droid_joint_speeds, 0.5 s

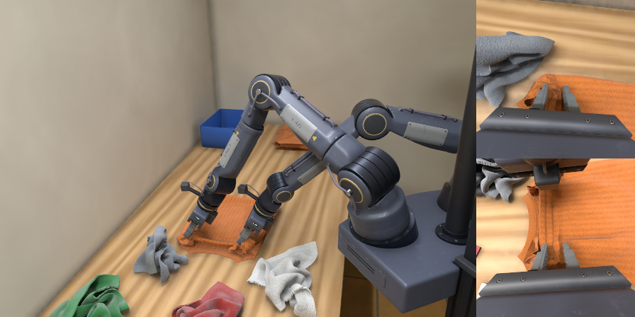R joints -64 95 -6 53 -24 19 31, 374 415 33, 32 44 -84, 81 -59 0, 29. L joints 13 57 -40 93 -20 -6 47, 479 559 33, 32 44 -84, 81 -59 0, 29. Torso joints 571. Base. Camera -675 774 809, 86 -29 -41, -35 -94 -5

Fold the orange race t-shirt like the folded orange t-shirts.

[-0.03, 0.01, -0.03, 0.00, 0.01, 0.00, 0.04, 0.82, 0.00, 0.00, -0.02, 0.01, 0.00, -0.01, -0.01, 0.82, 0.000, 0.000, 0.000, 0.000]
